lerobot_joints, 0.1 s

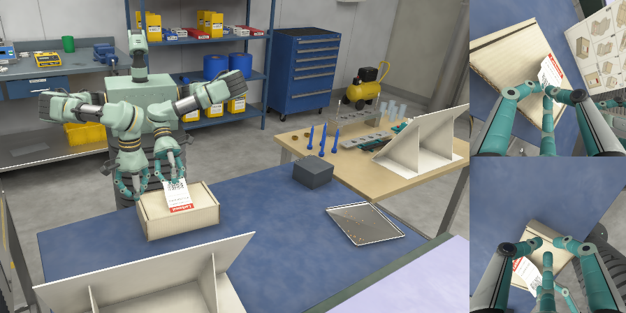R joints 111 17 -101 66 -108 113 7, 597 -109 149, 3 0 -100, -100 -7 -3, 20, tips 0 -18 147, 16 9 146, -15 9 146. L joints 116 13 -108 122 -152 102 84, 530 21 128, 74 3 -67, 67 3 74, 8, tips 0 3 144, 14 -8 147, -14 -8 146. Torso joints 252. Base. Camera 1527 -178 764, -82 33 -47, 36 93 4
{"right_j1.pos": 111.1, "right_j2.pos": 16.8, "right_j3.pos": -101.5, "right_j4.pos": 65.7, "right_j5.pos": -108.1, "right_j6.pos": 112.8, "right_j7.pos": 6.7, "right_grip.pos": 14, "right_thumb_x.pos": 0.0, "right_thumb_y.pos": -18.2, "right_thumb_z.pos": 147.0, "right_index_x.pos": 15.7, "right_index_y.pos": 9.1, "right_index_z.pos": 146.5, "right_middle_x.pos": -15.1, "right_middle_y.pos": 9.0, "right_middle_z.pos": 146.3, "left_j1.pos": 116.0, "left_j2.pos": 13.4, "left_j3.pos": -108.4, "left_j4.pos": 121.6, "left_j5.pos": -151.9, "left_j6.pos": 101.9, "left_j7.pos": 83.9, "left_grip.pos": 5, "left_thumb_x.pos": 0.0, "left_thumb_y.pos": 3.5, "left_thumb_z.pos": 144.1, "left_index_x.pos": 13.6, "left_index_y.pos": -8.4, "left_index_z.pos": 146.6, "left_middle_x.pos": -14.2, "left_middle_y.pos": -7.9, "left_middle_z.pos": 146.1, "t1.pos": 251.5, "forward.pos": 0.0, "left.pos": 0.0, "turn_left.pos": 0.0}

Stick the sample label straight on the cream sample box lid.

{"right_j1.pos": 111.0, "right_j2.pos": 16.7, "right_j3.pos": -101.6, "right_j4.pos": 65.5, "right_j5.pos": -107.9, "right_j6.pos": 112.9, "right_j7.pos": 6.3, "right_grip.pos": 14, "right_thumb_x.pos": 0.0, "right_thumb_y.pos": -18.2, "right_thumb_z.pos": 146.7, "right_index_x.pos": 15.5, "right_index_y.pos": 8.5, "right_index_z.pos": 146.7, "right_middle_x.pos": -15.4, "right_middle_y.pos": 9.3, "right_middle_z.pos": 146.5, "left_j1.pos": 114.8, "left_j2.pos": 12.5, "left_j3.pos": -109.8, "left_j4.pos": 123.6, "left_j5.pos": -154.2, "left_j6.pos": 102.9, "left_j7.pos": 86.8, "left_grip.pos": 0, "left_thumb_x.pos": 0.0, "left_thumb_y.pos": -2.9, "left_thumb_z.pos": 140.9, "left_index_x.pos": 10.5, "left_index_y.pos": -3.9, "left_index_z.pos": 144.5, "left_middle_x.pos": -12.1, "left_middle_y.pos": -2.8, "left_middle_z.pos": 144.2, "t1.pos": 251.4, "forward.pos": 0.0, "left.pos": 0.0, "turn_left.pos": 0.0}
